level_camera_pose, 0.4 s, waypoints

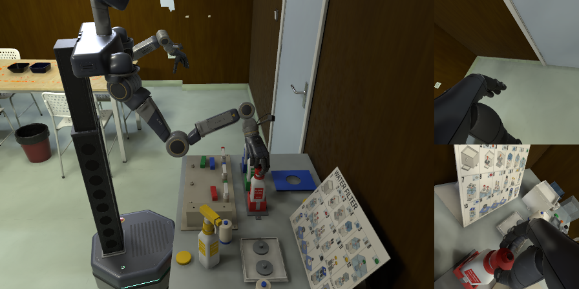R 172 784 1067, 0 100 1, 37 1 -93, 31, tips 14 22 125, 24 68 125, 7 68 125, -10 41 60, -21 40 55. L -218 673 1931, 0 100 0, -59 0 -81, 96, tips 15 12 123, 21 -106 124, 4 -106 125, -13 -107 122, -28 -104 102. Base. Camera 986, 0 53 85, 100 0 0
R543696517500600501537501407031t500500500i500500500m500500500r500500500l500500500 L446668733500600500441500419096t500500500i500500500m500500500r500500500l500500500 B500500500

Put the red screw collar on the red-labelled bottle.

R543696517501600500484500401028t501501500i500499500m500499500r500500499
